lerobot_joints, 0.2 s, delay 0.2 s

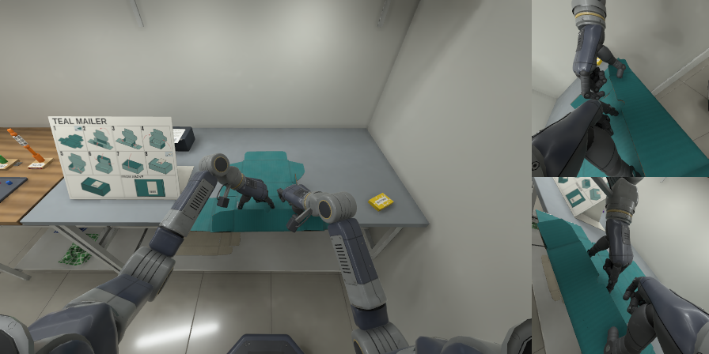R joints 13 17 -26 103 20 -70 -19, 516 -75 838, 21 6 -98, 80 56 21, 34, tips 20 11 108, 16 78 107, 6 44 75, -10 40 67, -21 39 60. L joints 13 45 -37 67 58 -83 -65, 542 34 813, 9 -1 -100, -5 100 -1, 73, tips 15 15 122, 15 -104 124, 6 -44 74, -10 -40 66, -22 -39 60. Torso joints 532. Base. Camera 108 0 1396, 71 0 -71, 1 -100 0
{"right_j1.pos": 13.1, "right_j2.pos": 16.8, "right_j3.pos": -25.8, "right_j4.pos": 102.7, "right_j5.pos": 20.4, "right_j6.pos": -70.2, "right_j7.pos": -19.4, "right_grip.pos": 36, "right_thumb_x.pos": 19.5, "right_thumb_y.pos": 11.3, "right_thumb_z.pos": 108.0, "right_index_x.pos": 16.0, "right_index_y.pos": 77.8, "right_index_z.pos": 107.0, "right_middle_x.pos": 6.1, "right_middle_y.pos": 43.5, "right_middle_z.pos": 74.7, "right_ring_x.pos": -9.9, "right_ring_y.pos": 40.2, "right_ring_z.pos": 66.5, "right_little_x.pos": -21.5, "right_little_y.pos": 39.2, "right_little_z.pos": 59.6, "left_j1.pos": 12.9, "left_j2.pos": 44.9, "left_j3.pos": -37.4, "left_j4.pos": 67.0, "left_j5.pos": 58.1, "left_j6.pos": -83.0, "left_j7.pos": -64.6, "left_grip.pos": 77, "left_thumb_x.pos": 15.0, "left_thumb_y.pos": 14.6, "left_thumb_z.pos": 121.8, "left_index_x.pos": 15.4, "left_index_y.pos": -104.1, "left_index_z.pos": 124.0, "left_middle_x.pos": 6.4, "left_middle_y.pos": -43.8, "left_middle_z.pos": 74.3, "left_ring_x.pos": -10.0, "left_ring_y.pos": -40.2, "left_ring_z.pos": 66.3, "left_little_x.pos": -21.6, "left_little_y.pos": -39.1, "left_little_z.pos": 59.8, "t1.pos": 531.8, "forward.pos": 0.0, "left.pos": 0.0, "turn_left.pos": 0.0}

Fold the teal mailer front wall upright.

{"right_j1.pos": 13.6, "right_j2.pos": 14.4, "right_j3.pos": -25.7, "right_j4.pos": 100.4, "right_j5.pos": 20.8, "right_j6.pos": -66.2, "right_j7.pos": -22.0, "right_grip.pos": 29, "right_thumb_x.pos": 13.5, "right_thumb_y.pos": 17.4, "right_thumb_z.pos": 106.0, "right_index_x.pos": 16.0, "right_index_y.pos": 77.1, "right_index_z.pos": 107.8, "right_middle_x.pos": 6.1, "right_middle_y.pos": 43.6, "right_middle_z.pos": 75.0, "right_ring_x.pos": -10.0, "right_ring_y.pos": 40.2, "right_ring_z.pos": 66.8, "right_little_x.pos": -21.1, "right_little_y.pos": 38.9, "right_little_z.pos": 59.8, "left_j1.pos": 12.7, "left_j2.pos": 44.4, "left_j3.pos": -37.7, "left_j4.pos": 64.8, "left_j5.pos": 58.3, "left_j6.pos": -82.5, "left_j7.pos": -66.5, "left_grip.pos": 60, "left_thumb_x.pos": 15.1, "left_thumb_y.pos": 7.7, "left_thumb_z.pos": 122.9, "left_index_x.pos": 19.3, "left_index_y.pos": -91.8, "left_index_z.pos": 126.8, "left_middle_x.pos": 6.6, "left_middle_y.pos": -43.9, "left_middle_z.pos": 74.7, "left_ring_x.pos": -10.3, "left_ring_y.pos": -40.0, "left_ring_z.pos": 67.1, "left_little_x.pos": -20.6, "left_little_y.pos": -38.3, "left_little_z.pos": 59.9, "t1.pos": 530.4, "forward.pos": 0.1, "left.pos": 0.0, "turn_left.pos": 0.0}
